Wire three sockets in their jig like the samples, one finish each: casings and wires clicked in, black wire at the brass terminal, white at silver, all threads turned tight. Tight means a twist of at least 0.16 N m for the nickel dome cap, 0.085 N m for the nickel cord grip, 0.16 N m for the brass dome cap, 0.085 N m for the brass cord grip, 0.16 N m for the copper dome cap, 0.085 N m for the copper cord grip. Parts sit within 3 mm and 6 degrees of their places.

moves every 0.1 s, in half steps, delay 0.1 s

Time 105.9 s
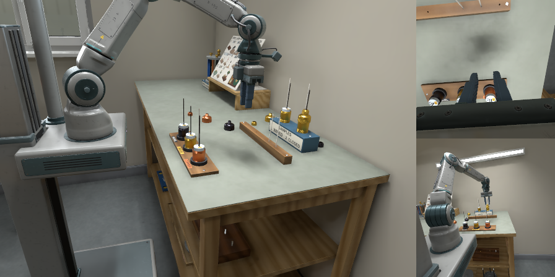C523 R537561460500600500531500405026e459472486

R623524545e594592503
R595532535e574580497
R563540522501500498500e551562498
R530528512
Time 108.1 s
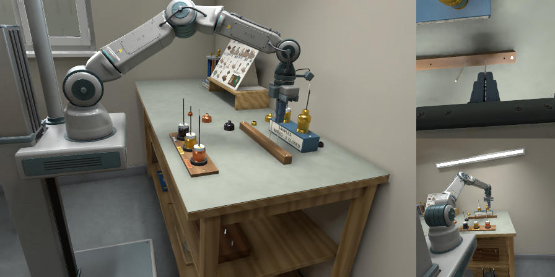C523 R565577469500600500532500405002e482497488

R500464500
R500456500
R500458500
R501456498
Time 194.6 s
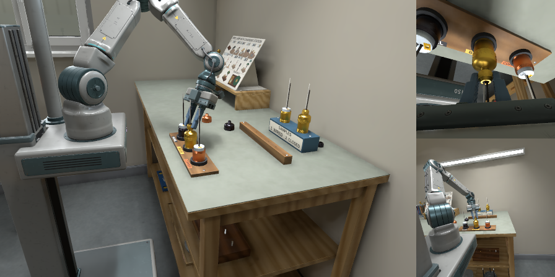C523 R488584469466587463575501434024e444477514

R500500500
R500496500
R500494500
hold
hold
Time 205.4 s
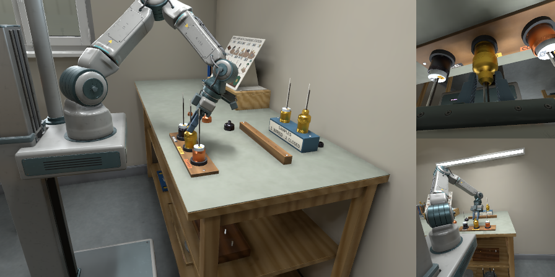C523 R488586470451587492518501402031e455483512

R504500497501390498500e431468515
R503500499498412499483
R500504500498474499500
R499508502500544500500
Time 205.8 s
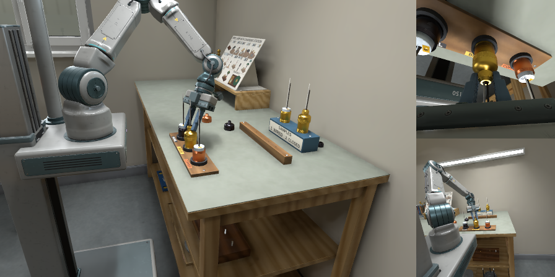C523 R488586470470587460581500441024e443477516

R496510503501594503500
R495510504499616502500e574540489
R497512505499624502500e570538483
R499512506500626500500e563528475
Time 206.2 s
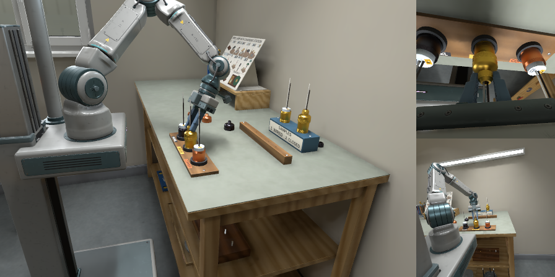C523 R488586470458587473554501416024e451481514

R500512504500620500500e550518470
R500510504500600500500e535510473
R499506502500532500500
R499502497498458499510
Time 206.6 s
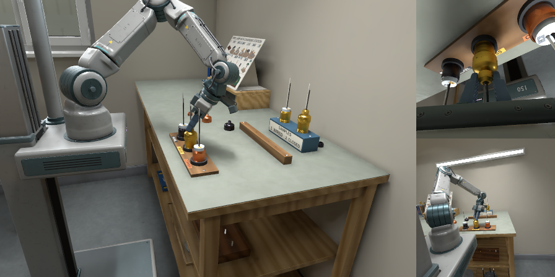C523 R488586471452586516469501405024e461485508

R499500497498406499507e469494529
R500498496500388500500
R502498496501380498500e441480530
R503500495501382498500
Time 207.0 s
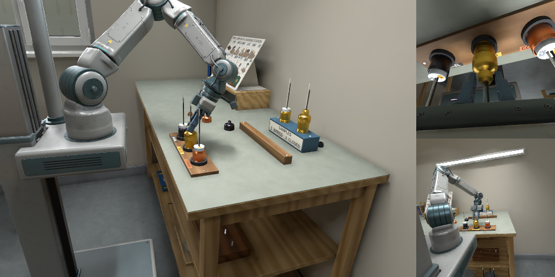C523 R488586470450587497508500400031e455483512

R504500497501390498500
R504500497500410500483e443472506
R501504498500474500500
R497508501498544499500
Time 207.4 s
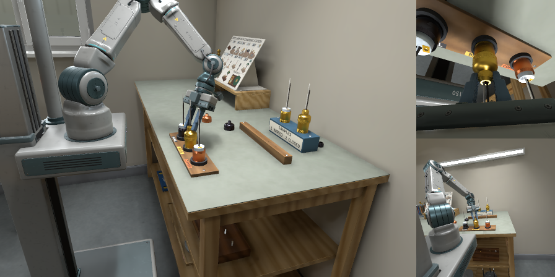C523 R488586470470587460581501441025e443477515

R496510503499596502500
R496510503499616502500e574540492
R495512504499624502500e573536482
R497512505500624500500e563528475
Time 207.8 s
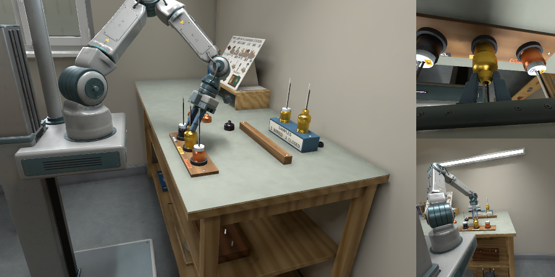C523 R488586470457587474554501416024e452482514

R497512505500620500500e550518470
R500510504499600502500e535512473
R499506502499532502500e511506492
R498502499500458500510
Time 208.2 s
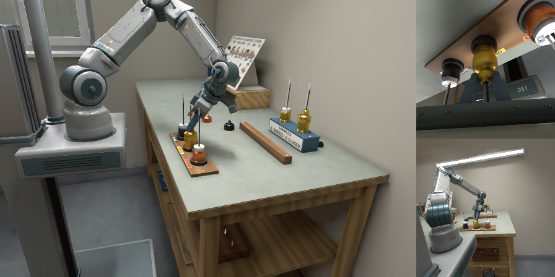C523 R488586471453586516469501405024e461485508

R497500496498406499506e466494530
R500498496501388498500
R502498496501380498500e440478531
R503498495501380498500
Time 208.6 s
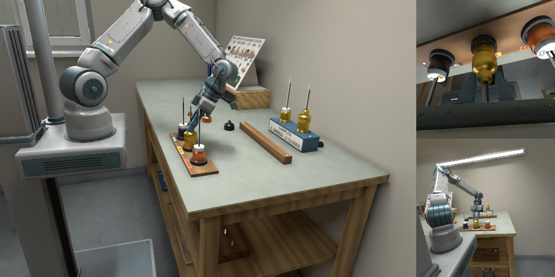C523 R488586470450586497507500400030e455483512

R502500496498388499500
R504500497498406499500e438470505
R503500499500442500500
hold
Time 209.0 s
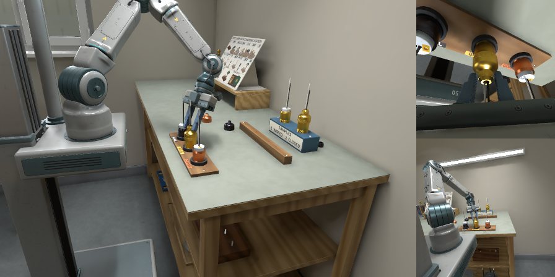C523 R488586470471587459582500442030e442477515

hold
hold
hold
R498506499500534500483
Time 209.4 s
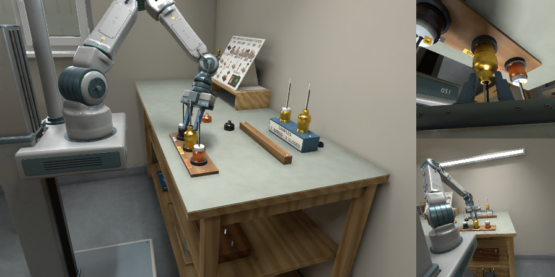C523 R488586470475587457587501451030e440476515

R498510499498570499500e548532508
R495510502500600500500e564540503
R496512503500614500500
R496512503500622500500
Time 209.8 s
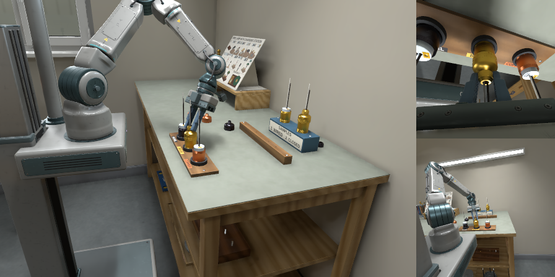C523 R488586470463587466568500427024e448480515

R497512505499622502500e562526474
R497512505500616500500e548518474
R498512504500598500500e533510477
R497508501500530500500e508504493
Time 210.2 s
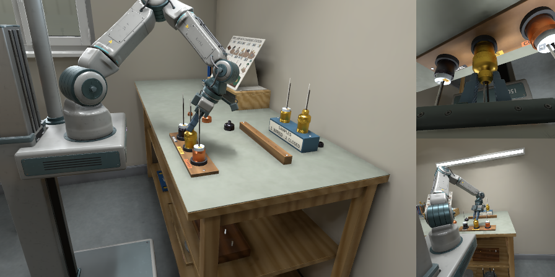C523 R488586471450587504492500400024e460485509

R496504498498454499510e485500515
R497502496498402499506
R500496496498384499500e451484533
R501496494498380499500
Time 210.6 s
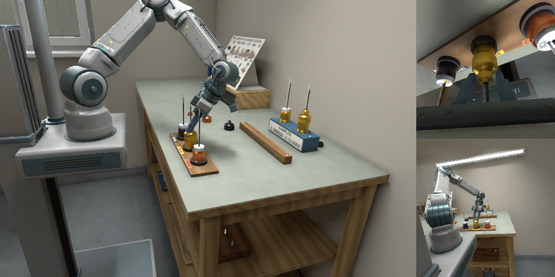C523 R488586471450587502497500400031e458484510

R502498496498380499500e430472524
R504500497500390500500
R504500497500410500483e442472507
R501504498500474500500
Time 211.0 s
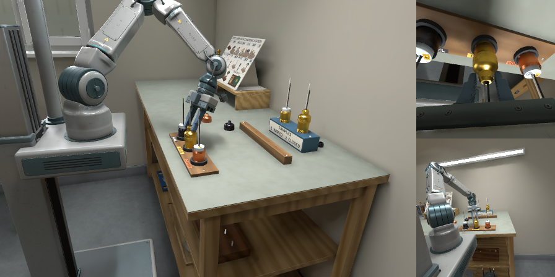C523 R488586470465587464571500430030e445479515

R497508501500544500500
R496510503500596500500e563536497
R496510503500616500500e572538489
R495512504500624500500e572534480
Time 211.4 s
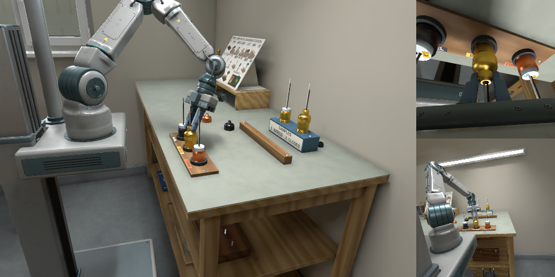C523 R488586470464587465569500428024e448480515

R497512505502624501500e563524470
R497512505500620500500e550518470
R500510504500600500500e535510473
R499504502500532500500e510504494
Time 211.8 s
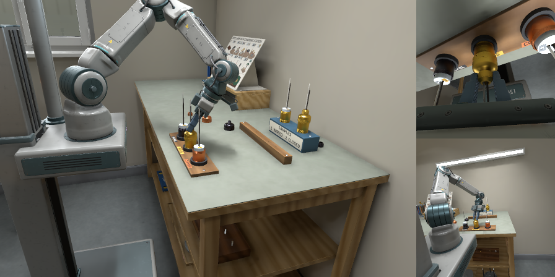C523 R488586471451587508484500401024e459484510

R499502497500458500510
R497500496498406499507
R500496496498386499500e452486531
R502494496498380499500
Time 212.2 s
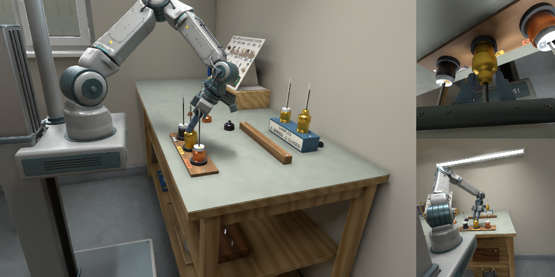C523 R488586471451587507487500401034e458484510

R503498495500382500500e432474525
R503500495500390500500
R502502496500410500483
R502504501500474500500
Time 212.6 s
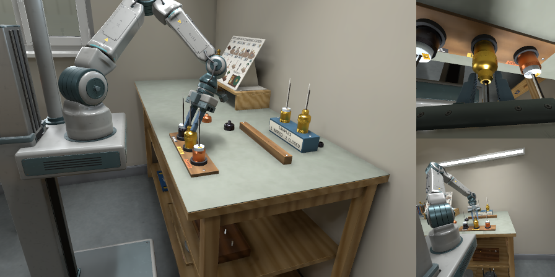C523 R488586470462587468564500423031e445479515

R499508502500544500500e531520505
R497510505500596500500e563536502
R497510505500616500500e574538489
R497512505500624500500e571534477
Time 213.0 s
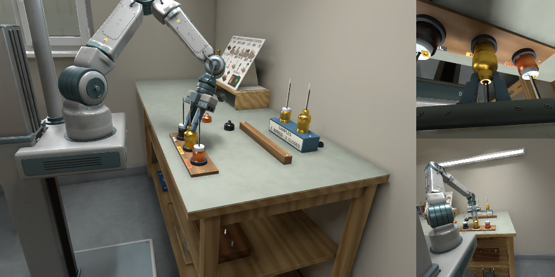C523 R488586470461587469562500422024e448480515

R499512506500626500500e562526472
R502512505500620500500e550518470
R502510505500600500500e535510473
R502506501500532500500e510504494
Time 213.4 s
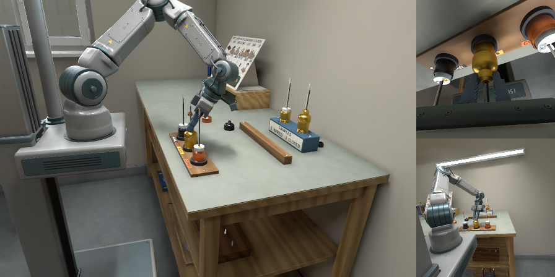C523 R488586471450587504493500400024e459484510

R501502498498458499510
R500500496498406499507
R500498496499388497500e452486531
R501496494501380498500
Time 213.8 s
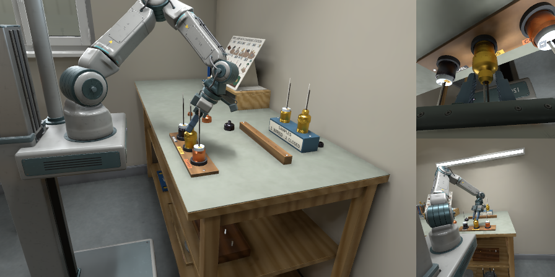C523 R488586471450587506487500401033e458484510

R502498496500380500500
R505500496500390500500e432470516
R504502497498412499483
R500504500498476499500
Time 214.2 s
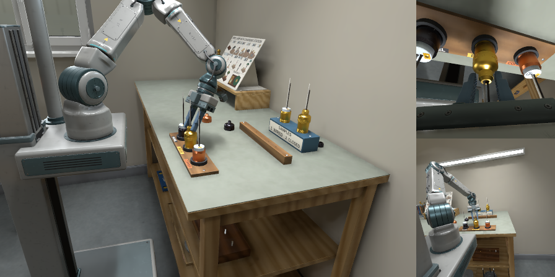C523 R488586470465587465571500430031e445478515

R499508502500544500500
R496510503502594501500e564534495
R495512504500616500500e574538489
R497512505500624500500e572536480
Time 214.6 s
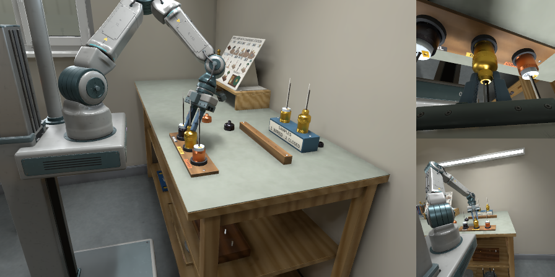C523 R488586470461587469562500422024e448480515

R499512506500626500500e563526470
R499512506500620500500e550518470
R500510504500600500500e536510474
R499506502500532500500e513506493
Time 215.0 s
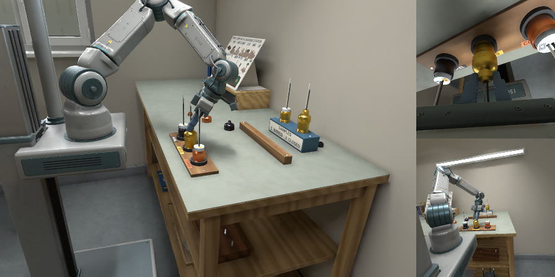C523 R488586471451587508484500401024e459484510

R499504497500458500510
R498500495498406499506
R500496496498388499500e452488531
R502496496498380499500
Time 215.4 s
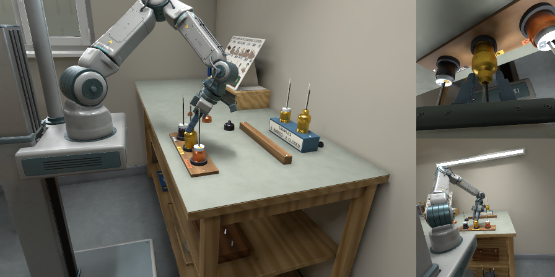C523 R487586470450587502497500400031e458484510

R502500496500380500500e434476526
R505500496500390500500
R504500497500412500483
R500504500500476500500
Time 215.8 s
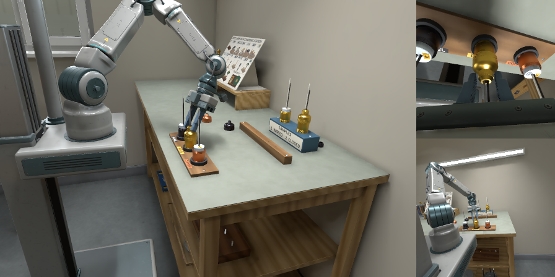C523 R488586470462587468565500424030e445479516

R499508502500544500500
R496510503500594500500e563536502
R495510504500616500500e572540493
R497512505500624500500e571536481
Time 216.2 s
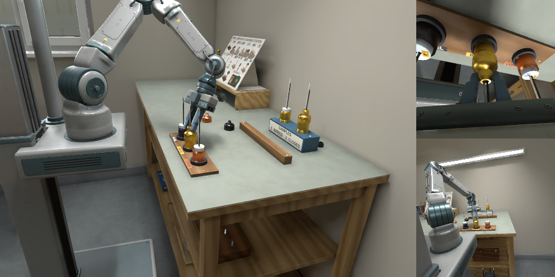C523 R488586470461587469562500422024e448480515

R499512506500626500500e563526470
R499512506500620500500e551518468
R500510504500600500500e535510473
R499506502500532500500e511506492
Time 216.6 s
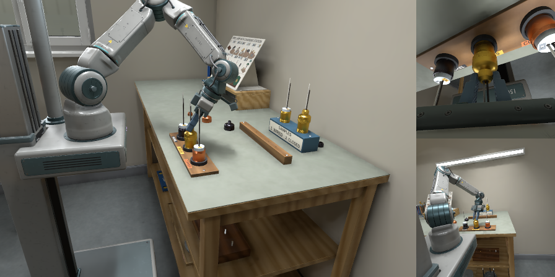C523 R488586471451587508484500401024e459484510

R499502497500458500510
R498500495498406499506
R500498496498388499500e454488532
R502496496500380500500
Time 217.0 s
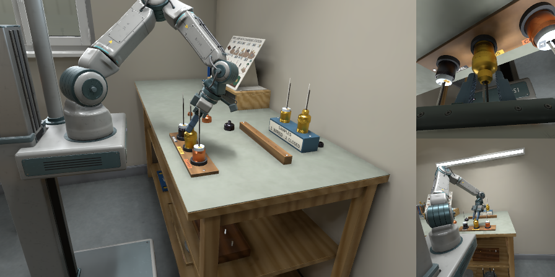C523 R487586471451587507487500401034e457484510

R504498497500380500500e434474526
R505500496500390500500
R502500496498406499500
R503500499500442500500
